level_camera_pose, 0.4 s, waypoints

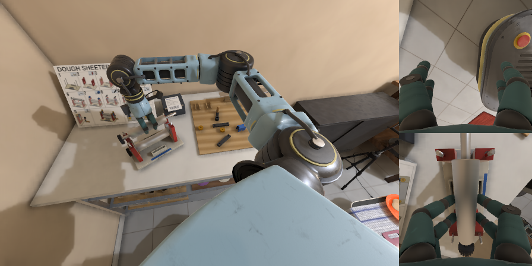R -206 402 358, 0 100 1, 59 0 -80, 29, tips 18 -22 130, 19 24 131, -19 24 131, -19 -22 130. L -235 981 -250, 0 100 0, 72 0 70, 112, tips 19 66 131, 19 -66 131, -19 -66 131, -19 66 131. Base. Head -44 52. Camera 1354, 0 78 62, 100 0 0
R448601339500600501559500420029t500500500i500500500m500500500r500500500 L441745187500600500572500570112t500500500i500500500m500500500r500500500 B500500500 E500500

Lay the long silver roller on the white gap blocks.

R447607339500600501560501420014t500522491i500464481m500464481r500533483
